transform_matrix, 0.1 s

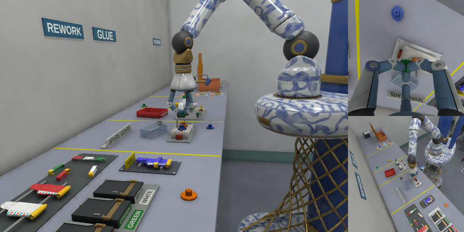R 458 -113 70, 1 0 -100, 64 77 0, 6, tips 0 -11 132, 9 5 131, -10 5 132. Base. Camera 746 699 282, -28 -93 -25, -95 30 -4
matrix: -0.769 0.639 0.009 0.458 0.639 0.769 -0.003 -0.113 -0.009 0.004 -1.000 0.070; gripper: 0.006; thumb: 0.000 -0.011 0.132; index: 0.009 0.005 0.131; middle: -0.010 0.005 0.132
base: 0.000 0.000 0.000

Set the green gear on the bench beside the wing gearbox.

matrix: -0.846 0.534 0.010 0.445 0.534 0.846 -0.001 -0.148 -0.009 0.004 -1.000 0.064; gripper: 0.000; thumb: 0.000 -0.006 0.129; index: 0.003 0.002 0.127; middle: -0.003 0.001 0.128
